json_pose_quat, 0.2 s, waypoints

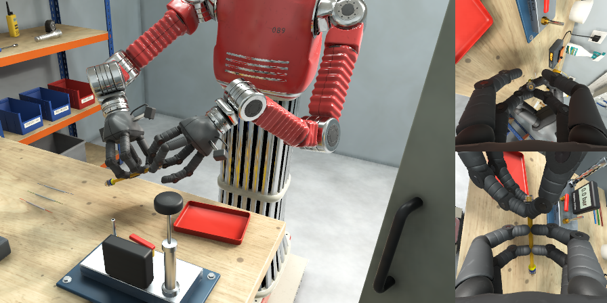R 655 -66 87, 36 55 -75, 89 3 45, 0, tips 18 -9 128, 18 7 129, -18 8 128, -18 -8 127. L 639 -21 118, 57 -58 -59, 59 -21 78, 31, tips 18 24 146, 18 -23 146, -18 -1 141, -18 10 142. Camera 1240 379 537, -82 -33 -46, -40 92 5
{"right": {"position": [0.655, -0.066, 0.087], "rotation": [0.043, -0.603, -0.715, -0.352], "gripper": 0.000, "thumb": [0.018, -0.009, 0.128], "index": [0.018, 0.007, 0.129], "middle": [-0.018, 0.008, 0.128], "ring": [-0.018, -0.008, 0.127]}, "left": {"position": [0.639, -0.021, 0.118], "rotation": [0.440, 0.771, 0.446, 0.114], "gripper": 0.031, "thumb": [0.018, 0.024, 0.146], "index": [0.018, -0.023, 0.146], "middle": [-0.018, -0.001, 0.141], "ring": [-0.018, 0.010, 0.142]}}

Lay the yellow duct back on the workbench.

{"right": {"position": [0.654, -0.067, 0.088], "rotation": [0.044, -0.600, -0.716, -0.354], "thumb": [0.018, -0.003, 0.125], "index": [0.018, -0.010, 0.112], "middle": [-0.018, -0.007, 0.118], "ring": [-0.018, 0.009, 0.115]}, "left": {"position": [0.640, -0.018, 0.116], "rotation": [0.439, 0.771, 0.448, 0.115], "gripper": 0.033, "thumb": [0.018, 0.025, 0.147], "index": [0.018, -0.024, 0.146], "middle": [-0.018, 0.012, 0.134], "ring": [-0.018, -0.003, 0.136]}}
